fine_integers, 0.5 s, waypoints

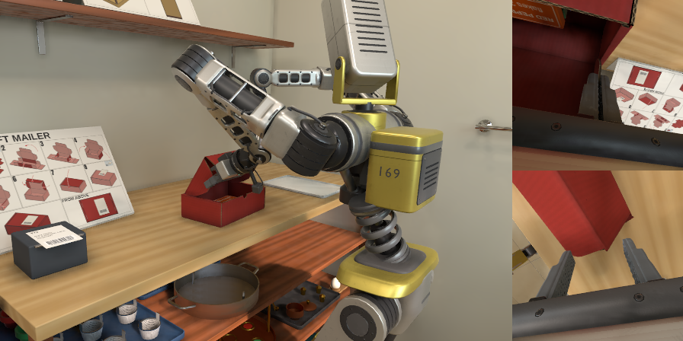R 486 -109 1087, 13 11 -98, 97 -22 10, 63. L 457 94 983, 82 9 -57, -10 99 0, 2. Base. Camera -361 889 1274, 62 -76 -21, -77 -63 3
48583,-10888,108664,-24329,-19600,-2716,6252,45651,9382,98335,-1127,21772,626,207,0,0,0

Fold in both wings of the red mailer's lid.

48156,-4185,109042,-20936,-23387,39,6252,45718,9375,98233,-1145,21824,640,0,-7,-1,0
